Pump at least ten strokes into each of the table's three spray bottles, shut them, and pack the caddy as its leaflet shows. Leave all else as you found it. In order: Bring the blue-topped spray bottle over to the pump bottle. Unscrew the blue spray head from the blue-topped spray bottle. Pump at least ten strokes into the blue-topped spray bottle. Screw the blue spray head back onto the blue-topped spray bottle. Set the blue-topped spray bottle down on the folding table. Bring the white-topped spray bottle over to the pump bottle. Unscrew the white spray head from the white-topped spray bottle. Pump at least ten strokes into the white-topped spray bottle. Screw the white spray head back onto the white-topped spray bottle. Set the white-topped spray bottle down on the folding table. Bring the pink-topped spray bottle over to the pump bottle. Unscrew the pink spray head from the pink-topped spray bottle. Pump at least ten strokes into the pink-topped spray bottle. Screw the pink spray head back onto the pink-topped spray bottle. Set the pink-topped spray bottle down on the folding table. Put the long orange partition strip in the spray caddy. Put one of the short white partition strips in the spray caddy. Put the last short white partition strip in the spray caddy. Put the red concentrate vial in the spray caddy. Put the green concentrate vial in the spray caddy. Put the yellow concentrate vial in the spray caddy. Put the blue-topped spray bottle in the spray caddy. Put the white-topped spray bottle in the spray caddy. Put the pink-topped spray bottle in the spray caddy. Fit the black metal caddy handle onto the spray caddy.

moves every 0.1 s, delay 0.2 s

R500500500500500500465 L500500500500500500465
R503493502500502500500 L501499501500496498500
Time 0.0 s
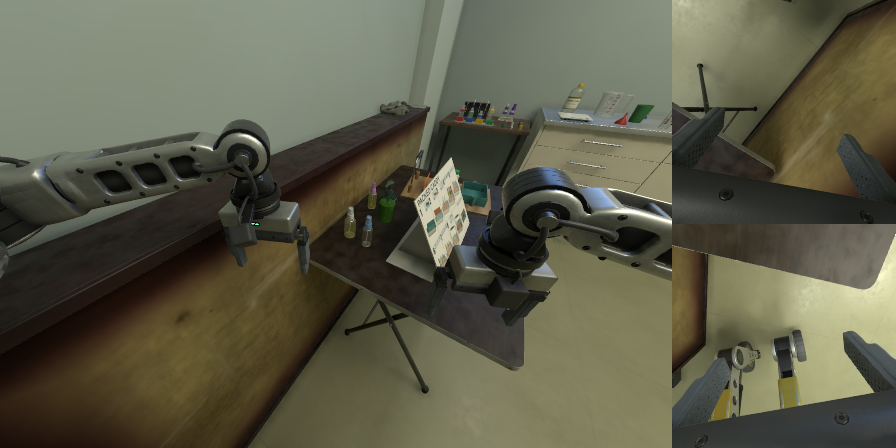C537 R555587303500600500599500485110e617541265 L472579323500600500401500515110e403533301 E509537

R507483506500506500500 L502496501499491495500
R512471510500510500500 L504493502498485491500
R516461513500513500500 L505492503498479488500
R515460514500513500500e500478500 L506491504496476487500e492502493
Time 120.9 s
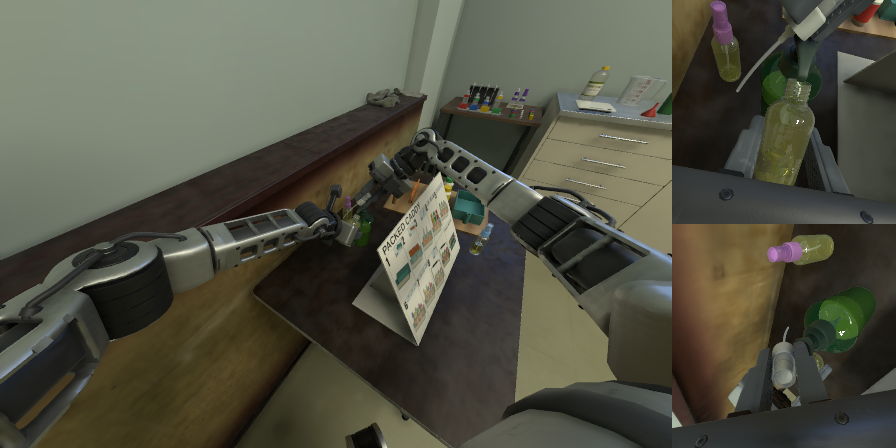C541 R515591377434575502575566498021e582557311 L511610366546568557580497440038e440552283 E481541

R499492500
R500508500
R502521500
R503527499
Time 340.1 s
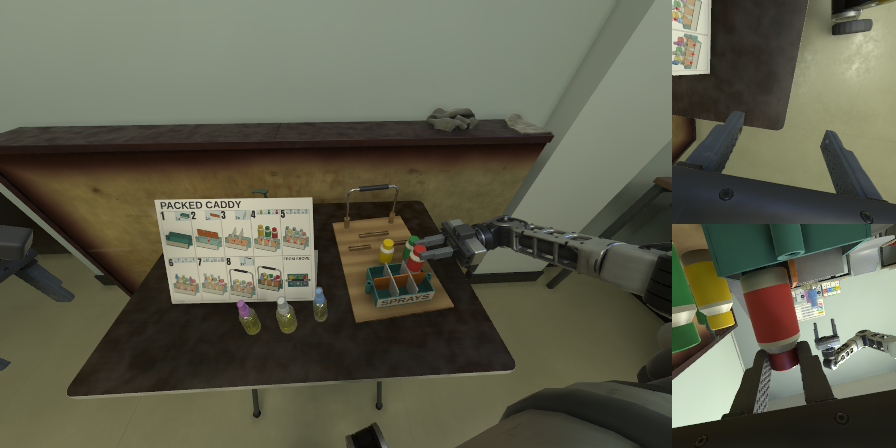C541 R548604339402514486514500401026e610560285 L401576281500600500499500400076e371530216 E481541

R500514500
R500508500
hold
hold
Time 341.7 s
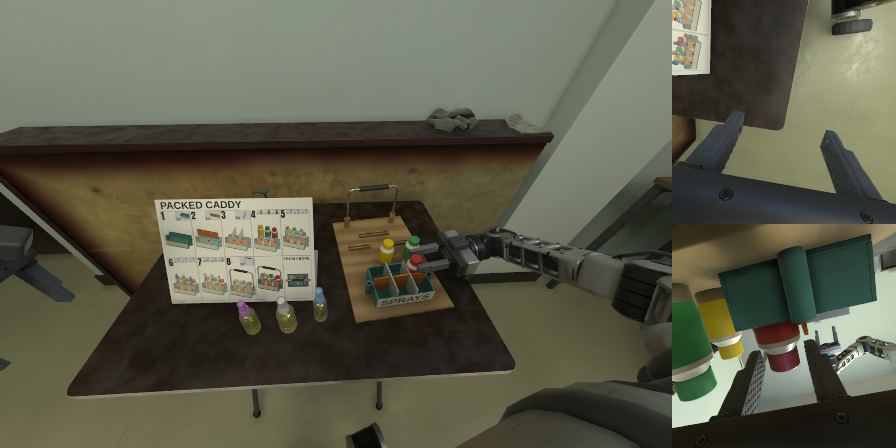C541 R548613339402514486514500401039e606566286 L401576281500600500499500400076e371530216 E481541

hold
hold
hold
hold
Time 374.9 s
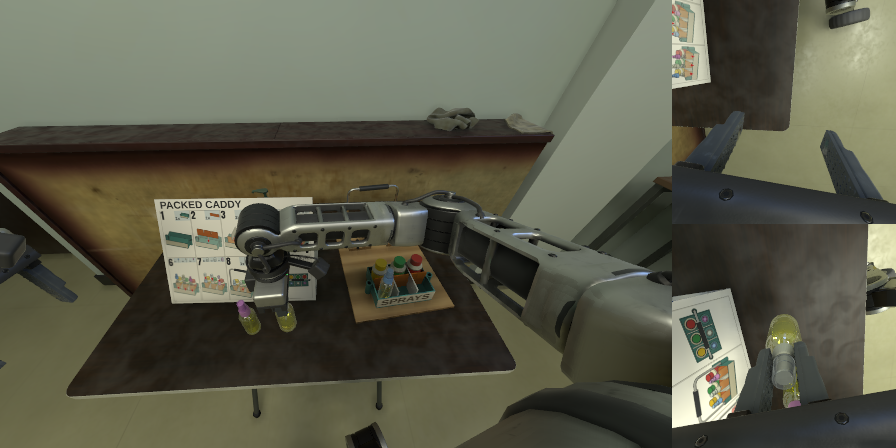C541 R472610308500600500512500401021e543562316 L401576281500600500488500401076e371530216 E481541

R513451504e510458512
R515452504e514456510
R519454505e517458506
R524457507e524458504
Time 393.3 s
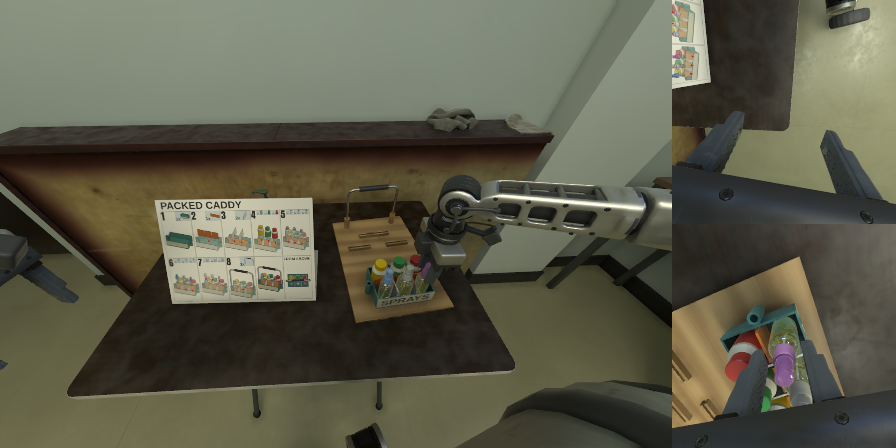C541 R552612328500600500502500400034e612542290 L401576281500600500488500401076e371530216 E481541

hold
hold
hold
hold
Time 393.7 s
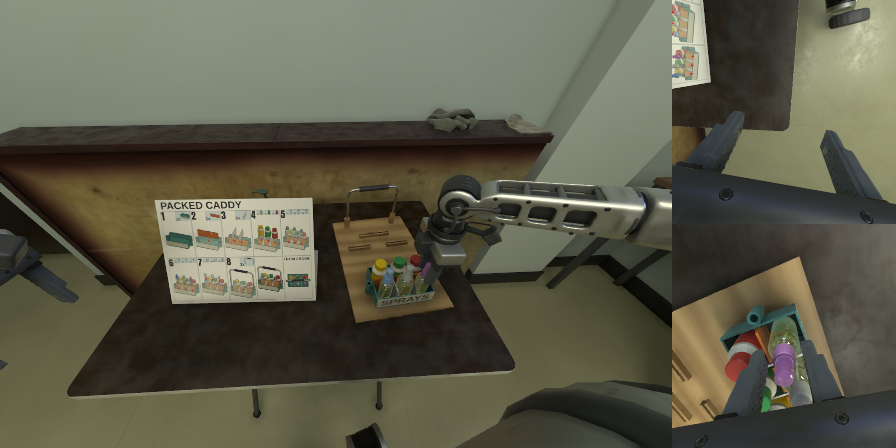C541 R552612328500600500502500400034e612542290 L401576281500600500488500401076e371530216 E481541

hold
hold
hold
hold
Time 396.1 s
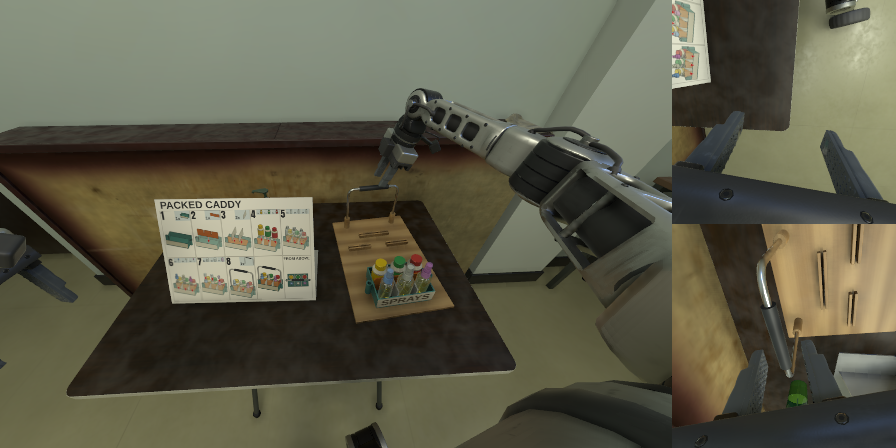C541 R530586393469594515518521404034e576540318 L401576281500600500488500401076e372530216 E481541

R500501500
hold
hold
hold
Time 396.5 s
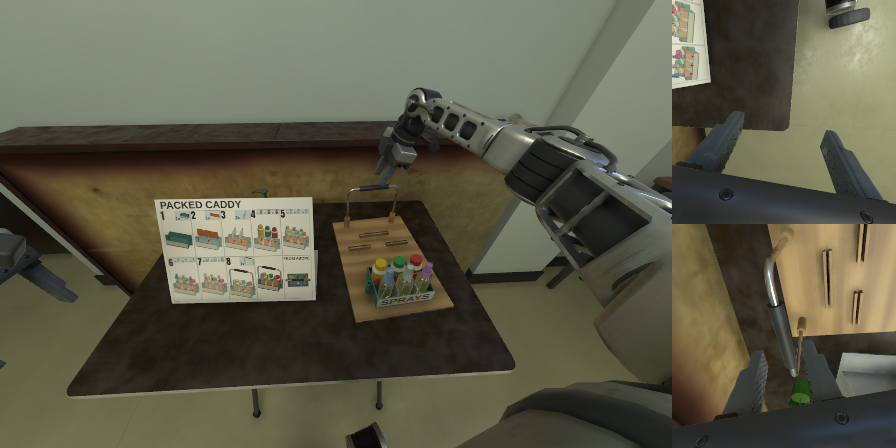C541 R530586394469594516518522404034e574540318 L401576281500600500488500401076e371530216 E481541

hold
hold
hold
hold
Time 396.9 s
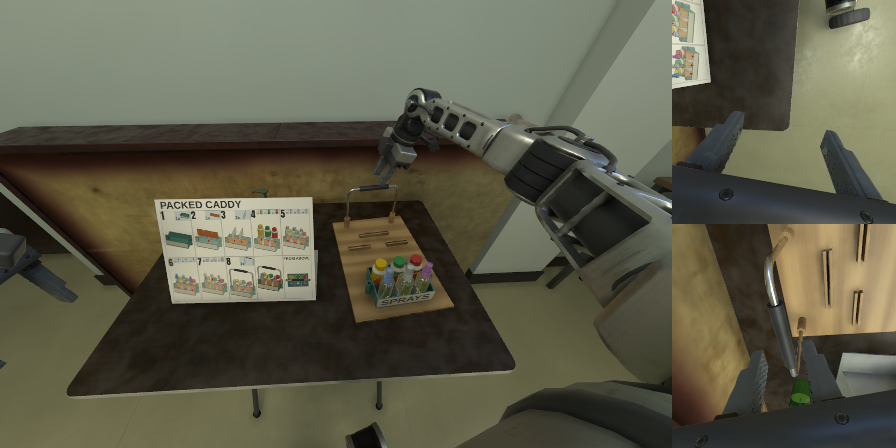C541 R530586394469594516518522404034e574540318 L401576281500600500488500401076e371530216 E481541

R498507501500500500511
R496514502500501500500
R495517503
R495516503500501500500
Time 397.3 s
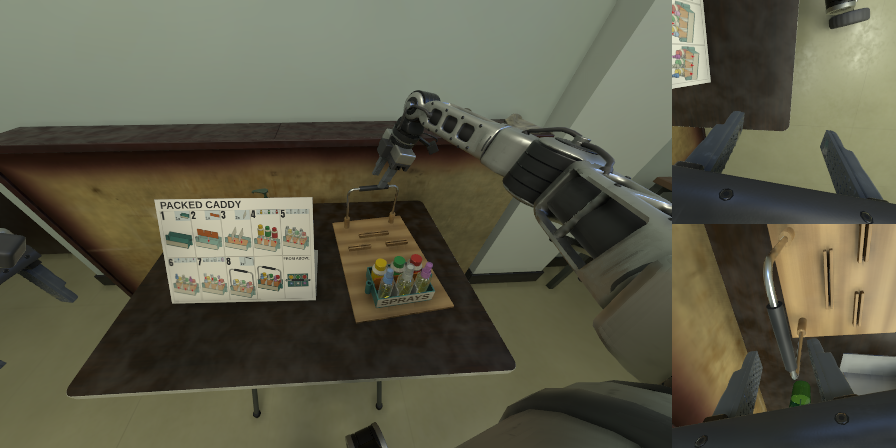C541 R530588394469594516518522404045e574540319 L401576281500600500488500401076e371530216 E481541

R495516503
R495515503
R497509501
R499503500
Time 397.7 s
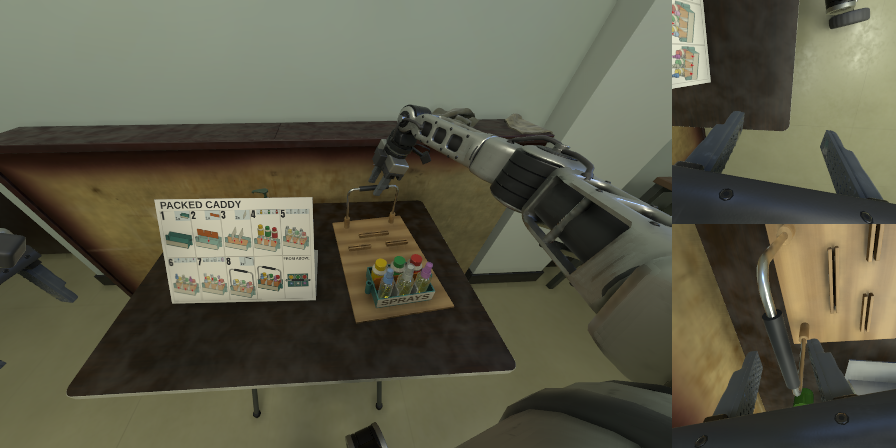C541 R528595396469594516517522404045e571543319 L401576281500600500488500401076e371530216 E481541

hold
hold
hold
R500500500500500500460
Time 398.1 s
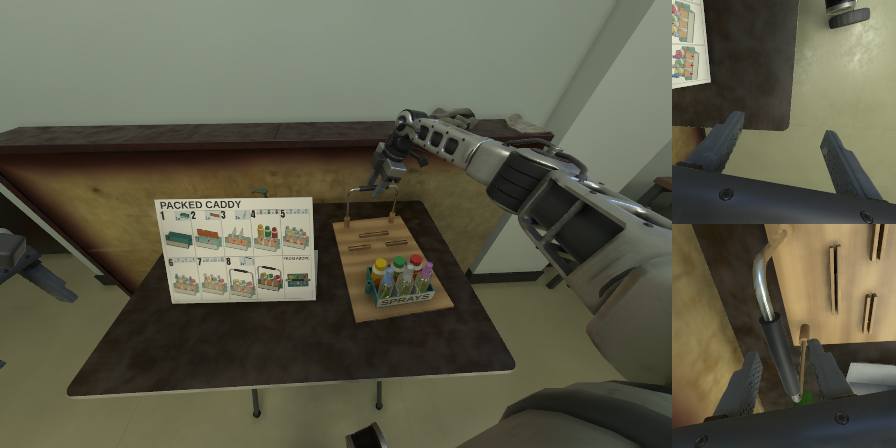C541 R527597396469594516517522404045e569544319 L401576281500600500488500401076e371530216 E481541

R500500500500500500460
R500500501500500500473
hold
R500500500
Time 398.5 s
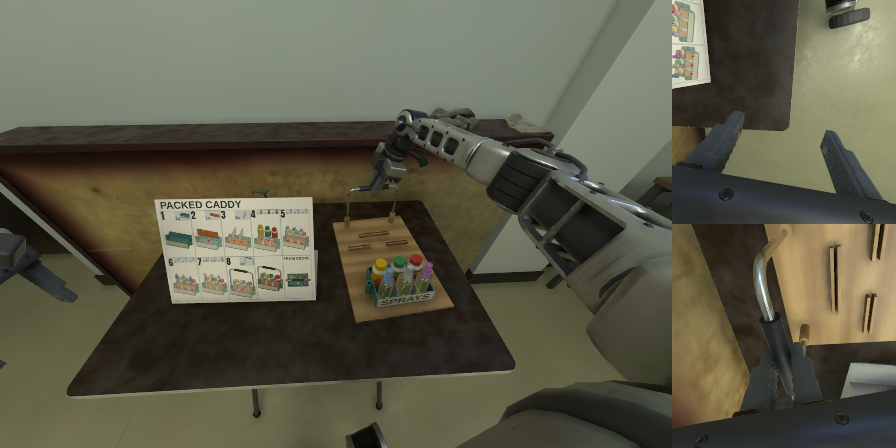C541 R527597396469594516517522404015e569544319 L401576281500600500488500401076e371530216 E481541

hold
hold
hold
hold
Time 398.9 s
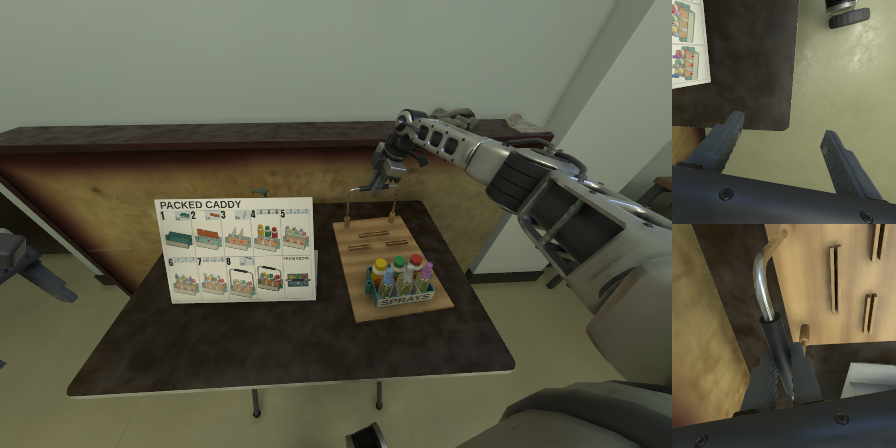C541 R527597396469594516517522404014e569544319 L401576281500600500488500401076e371530216 E481541

hold
hold
hold
hold
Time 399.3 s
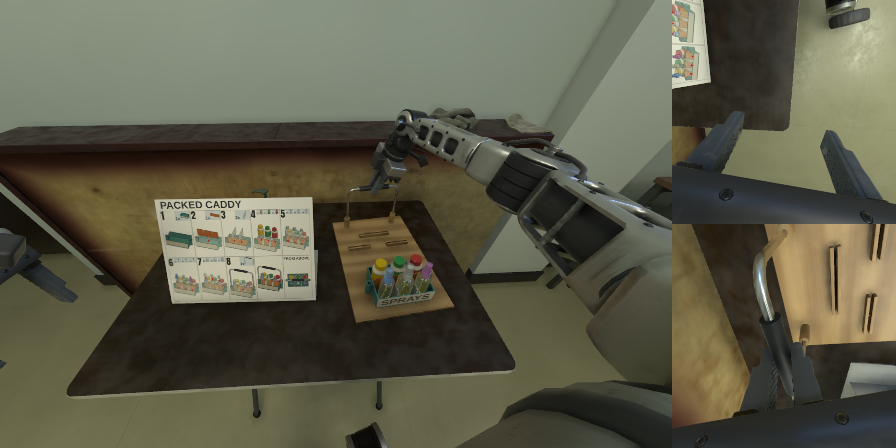C541 R527597396469594516517522404014e569544319 L401576281500600500488500401076e371530216 E481541

R500492500
R500482500
R500473500
R500468499
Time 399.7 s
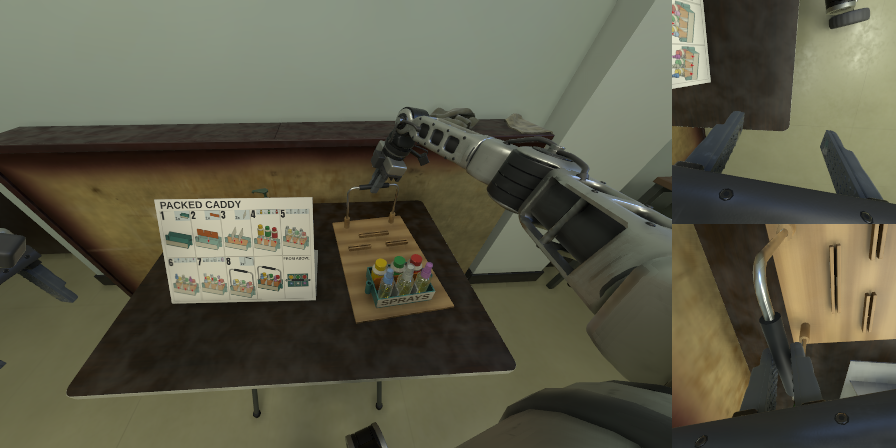C541 R527594396469594516517522404014e569544319 L401576281500600500488500401076e371530216 E481541

R501461495
R502458489
R505468476
R507483462
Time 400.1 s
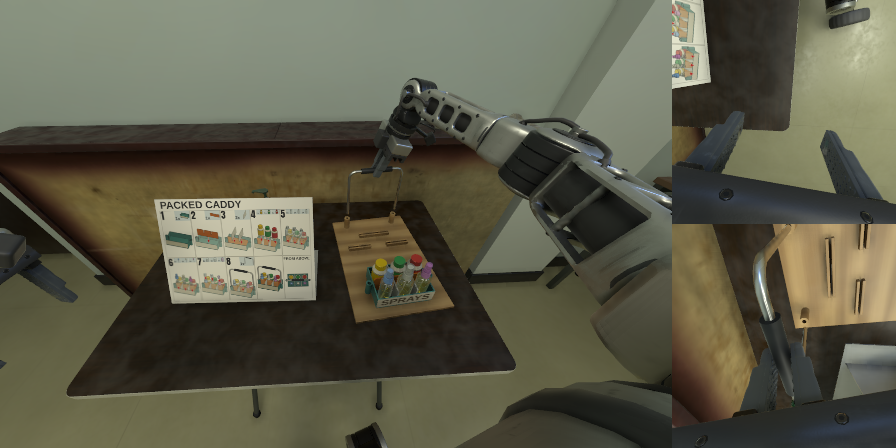C541 R527579394469594517517522404014e571538319 L401576281500600500488500401076e371530216 E481541

R508492454
R508494451e542499476
R509494450e538497475
R509493449499501500500e534496475
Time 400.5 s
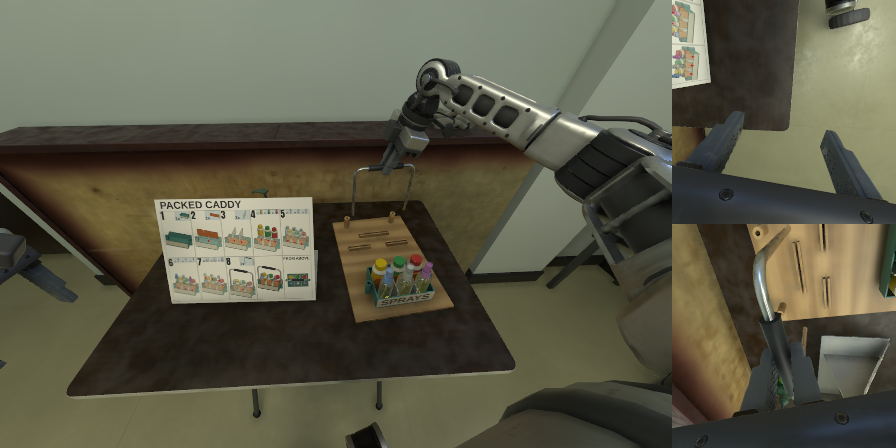C541 R530571377470594517516523404014e587536313 L401576281500600500488500401076e371530216 E481541

R508493449
R508493450
R509494450
R509494451
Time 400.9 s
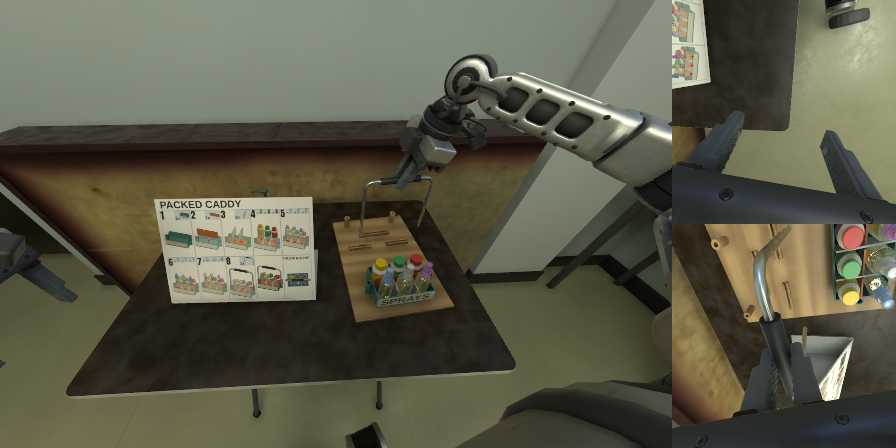C541 R534568355470594518515523404014e602534302 L401576281500600500488500401076e371530216 E481541

R507495458
R505496467
R503498481
R501499494
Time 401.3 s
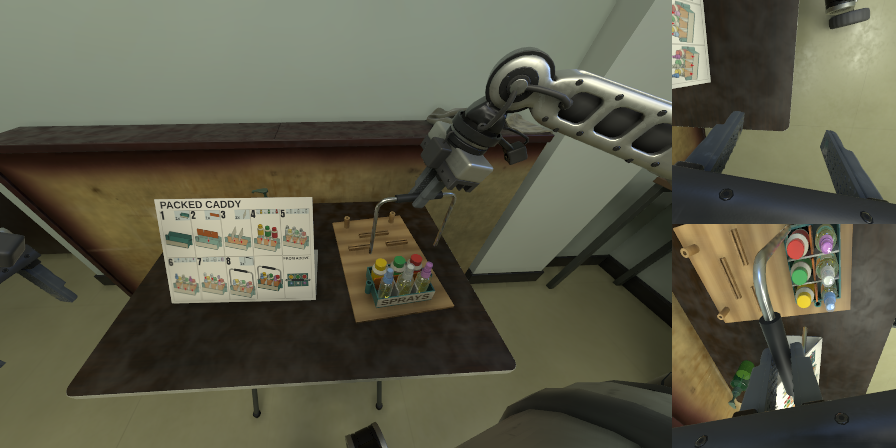C541 R538565336470594517515523404014e612533290 L401576281500600500488500401076e371530216 E481541

hold
hold
R500500500
hold
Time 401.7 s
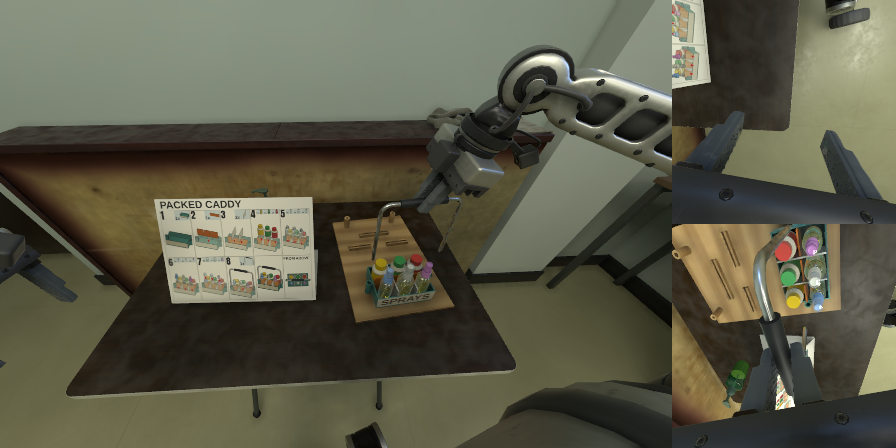C541 R538565333470594517515522404014e614533287 L401576281500600500488500401076e371530216 E481541

hold
hold
hold
hold
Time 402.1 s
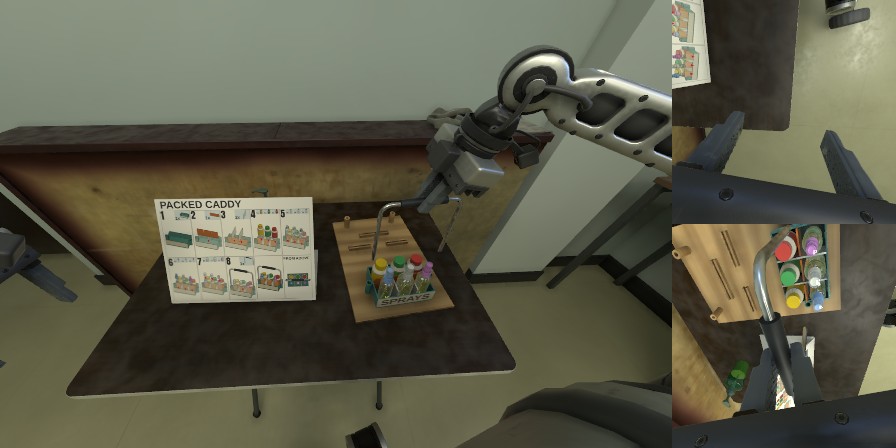C541 R538565333470594517516522404014e614533287 L401576281500600500488500401076e371530216 E481541

hold
hold
hold
hold
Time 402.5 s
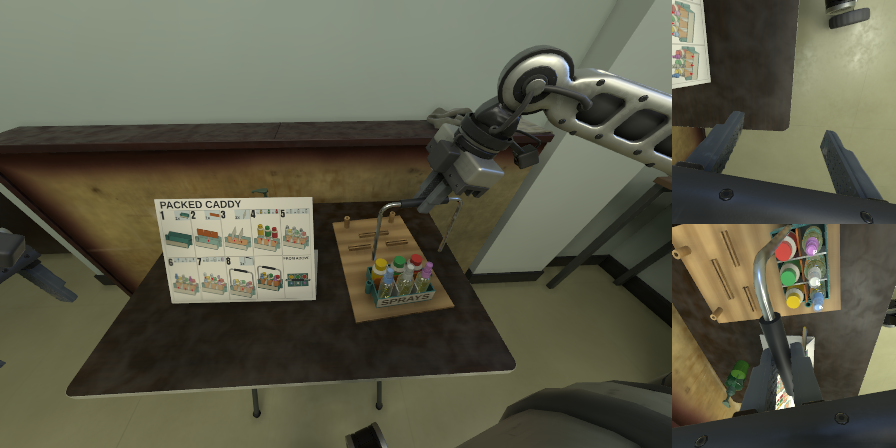C541 R538565333470594517515522404014e614533287 L401576281500600500488500401076e371530216 E481541

hold
hold
hold
hold
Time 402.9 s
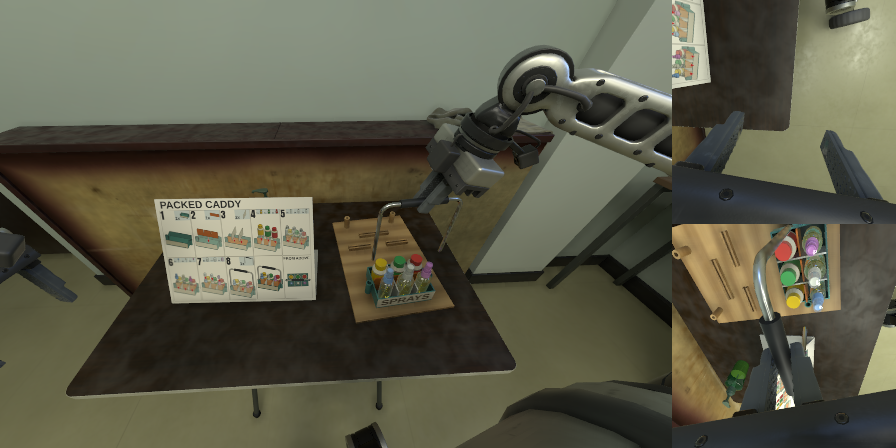C541 R538565333470594517515522404014e614533287 L401576281500600500488500401076e371530216 E481541

hold
hold
hold
hold
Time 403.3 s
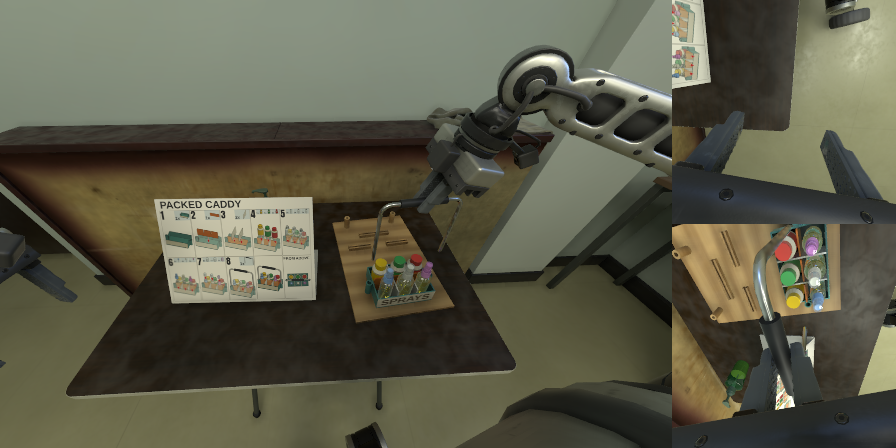C541 R538565333470594517515522404014e614533287 L401576281500600500488500401076e371530216 E481541

hold
hold
hold
hold
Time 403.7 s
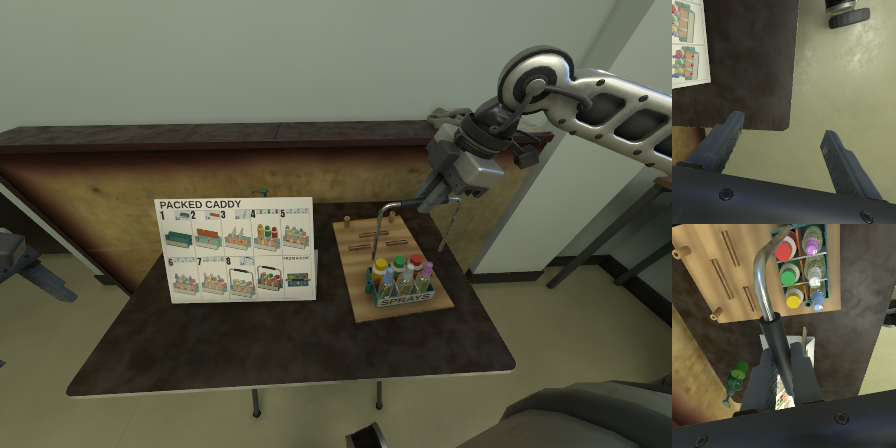C541 R538565333470594517515522404014e614533287 L401576281500600500488500401076e371530216 E481541

hold
R500507500500500501500
R501514500
R501520500499500501500
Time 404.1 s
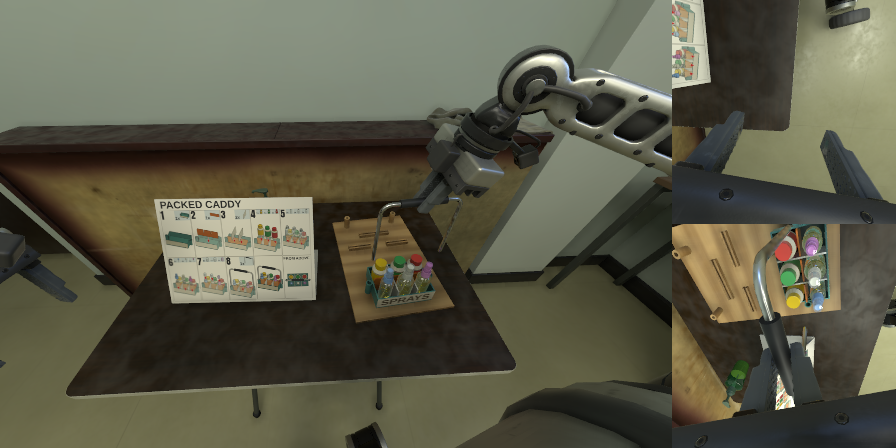C541 R538565333469594517515522404014e614533287 L401576281500600500488500401076e371530216 E481541

R501523500
R501523500
R500522500
R500521499
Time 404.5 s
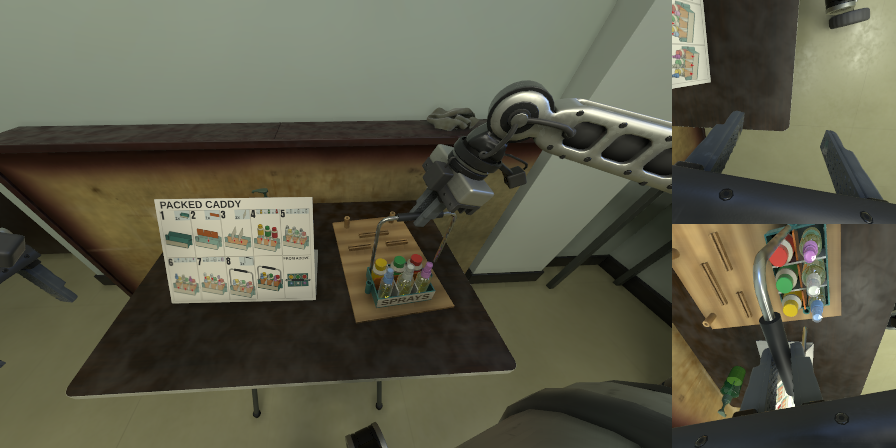C541 R539575333468594516515521403014e615534285 L401576281500600500488500401076e371530216 E481541

R500519499
R500512500
hold
hold
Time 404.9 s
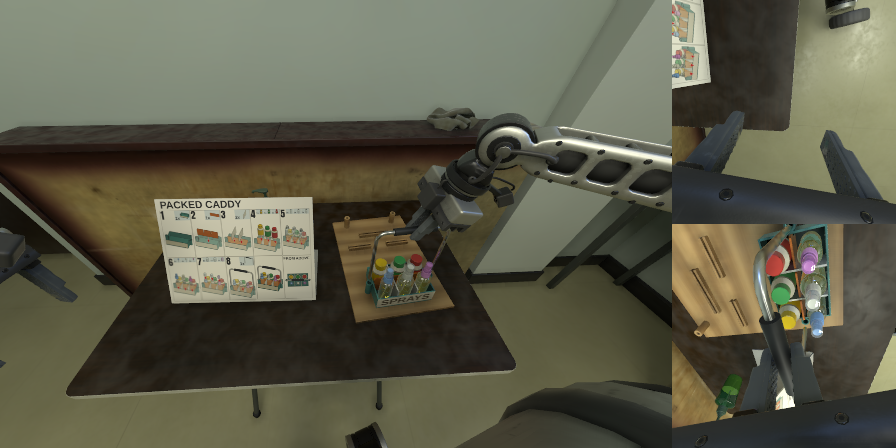C541 R538583333468594516515521404014e616535284 L401576281500600500488500401076e371530216 E481541

hold
hold
hold
hold
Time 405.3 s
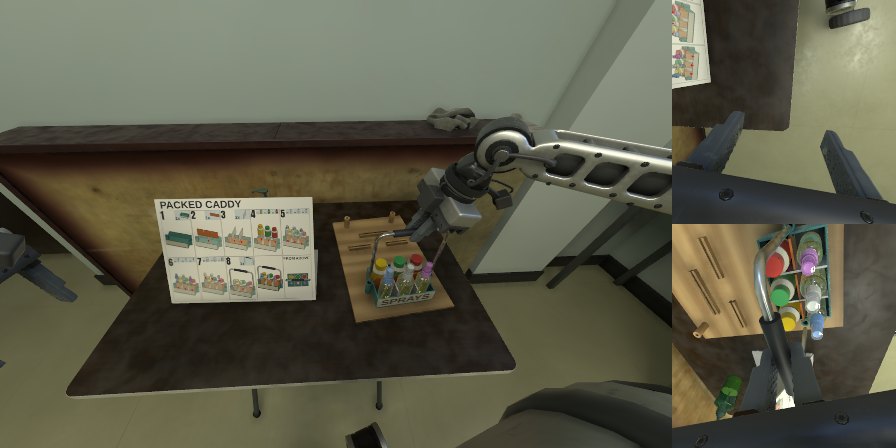C541 R538584333468594516515521404014e616535284 L401576281500600500488500401076e371530216 E481541

hold
hold
hold
R500503500
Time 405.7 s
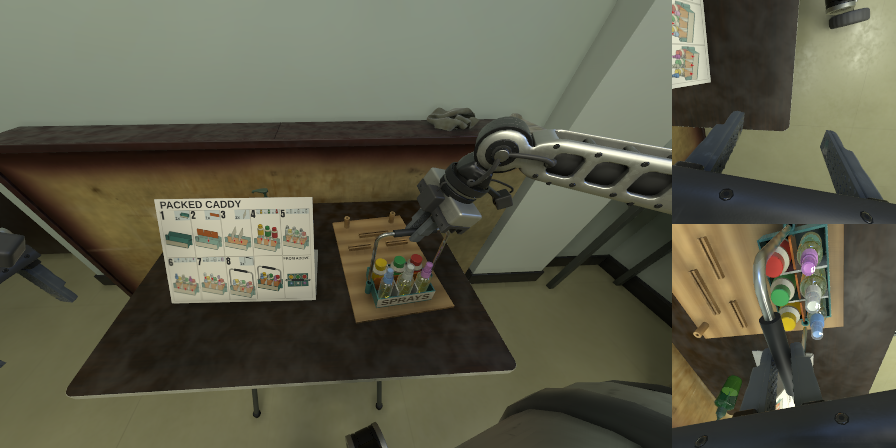C541 R538584333468594516515521404014e616535284 L401576281500600500488500401076e371530216 E481541

R500507500
R500507500
R500506500
R500506500
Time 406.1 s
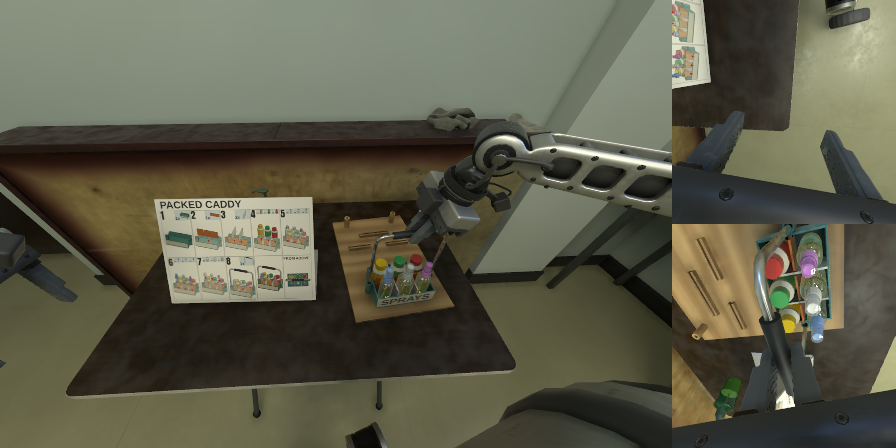C541 R539585333468594516515521404014e616536284 L401576281500600500488500401076e371530216 E481541

R500505500
R500503500
hold
hold
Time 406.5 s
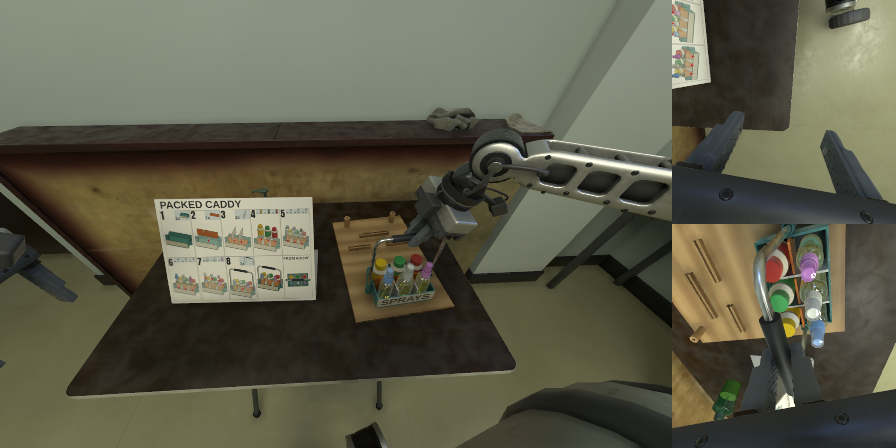C541 R539588333469594516515521404014e616536284 L401576281500600500488500401076e371530216 E481541

hold
hold
R500505500
R500509499
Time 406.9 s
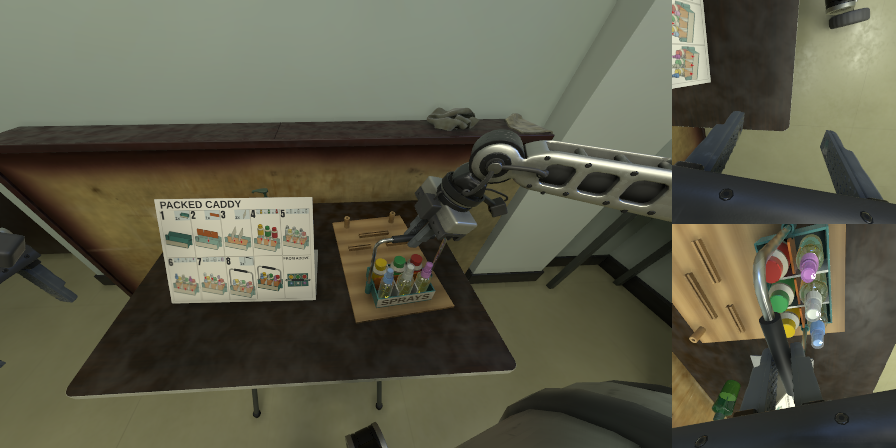C541 R539588333468594516515521404014e616536284 L401576281500600500488500401076e371530216 E481541

R500511499
R500510500
R500508500
R500506500
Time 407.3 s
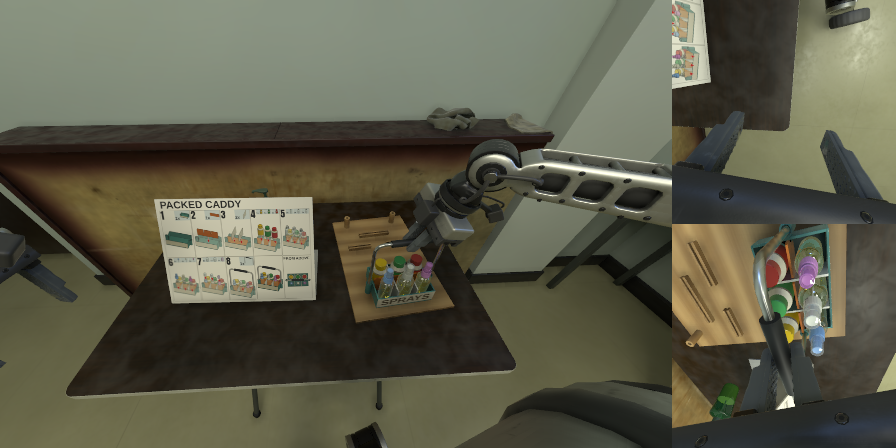C541 R539592333468594516515522404014e616537284 L401576281500600500488500401076e371530216 E481541

R499506500
R500508500
R501510500
R501512500
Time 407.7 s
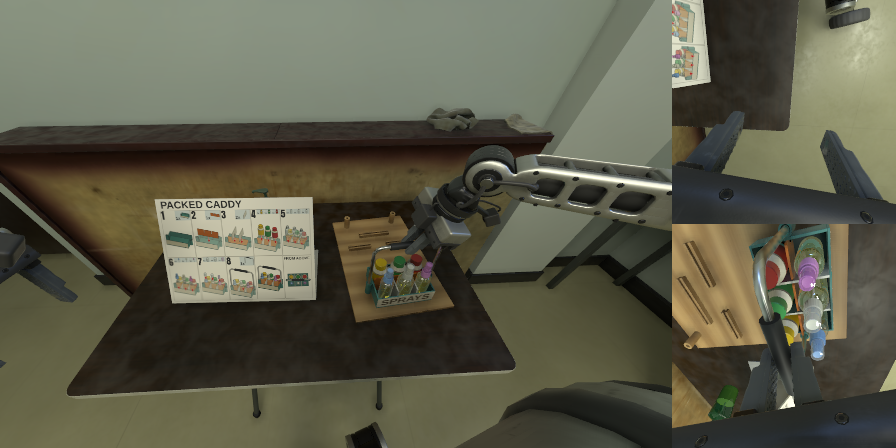C541 R538593333468593516515522404014e616537285 L401576281500600500488500401076e372530216 E481541

hold
hold
hold
hold
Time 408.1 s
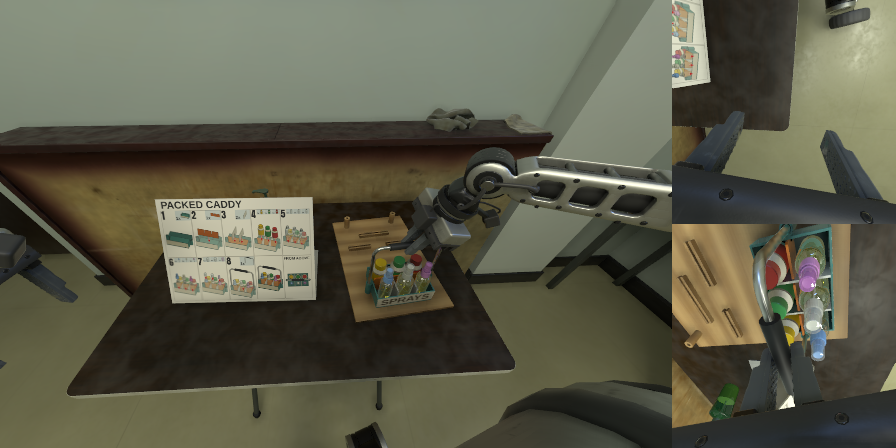C541 R538594333468593517515523404014e616537284 L401576281500600500488500401076e372530216 E481541

hold
hold
hold
hold
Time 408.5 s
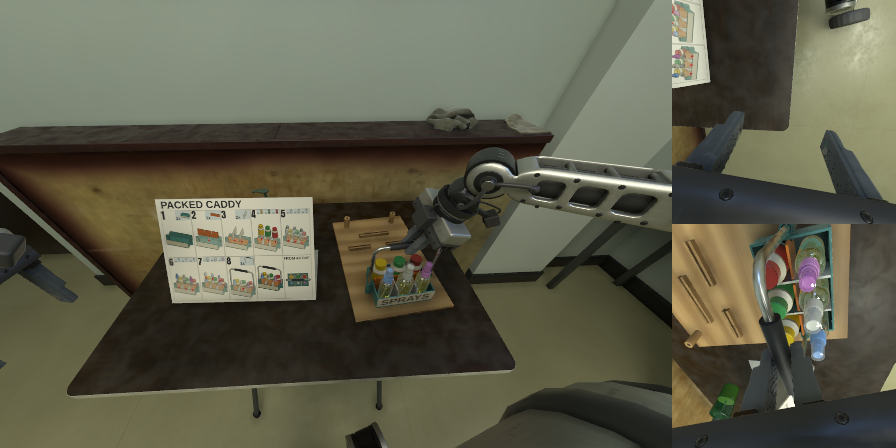C541 R538594333467593517515523404014e616537284 L401576281500600500488500401076e372530216 E481541

hold
hold
hold
hold
